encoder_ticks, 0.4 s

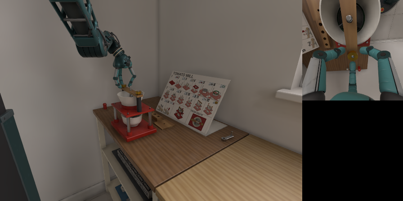R joints -76 45 59 -41 -104 -94, 272 490 232, 0 0 -100, -94 33 0, 44, tips 0 -31 152, 26 15 152, -27 15 151. Torso joints 800. Base. Camera 166 -354 420, 28 91 -32, 95 -30 -1
1180,2555,2717,1580,869,973,44,0,-31,152,26,15,152,-27,15,151,800,0,0,2048

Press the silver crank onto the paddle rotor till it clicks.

1180,2556,2726,1579,862,967,46,0,-31,152,28,16,152,-27,15,152,800,0,0,2048
